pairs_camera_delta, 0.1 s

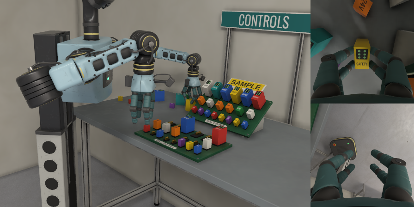R -37 40 980, -3 96 28, -16 27 -95, 36, tips 18 -26 131, 19 26 131, -19 26 131, -19 -26 131. L 197 -18 1775, -2 96 29, 63 24 -74, 25, tips 19 20 130, 19 -21 131, -19 -21 130, -19 20 130. Base. Camera 541, 2 -96 -28

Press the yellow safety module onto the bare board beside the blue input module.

R: position x=+0 y=+0 z=+0 grip=-1 index index_x=+0 index_y=+0 index_z=+0 middle middle_x=+0 middle_y=+0 middle_z=+0 ring ring_x=+0 ring_y=+0 ring_z=+0 | L: position x=+0 y=-1 z=-1 rotation rx=+0.0 ry=+0.0 rz=-0.1 grip=-15 thumb thumb_x=+0 thumb_y=-32 thumb_z=-19 index index_x=+0 index_y=+47 index_z=-34 middle middle_x=+0 middle_y=+46 middle_z=-33 ring ring_x=+0 ring_y=-46 ring_z=-34 | base forward=+0 left=+0 turn_left=+0.0
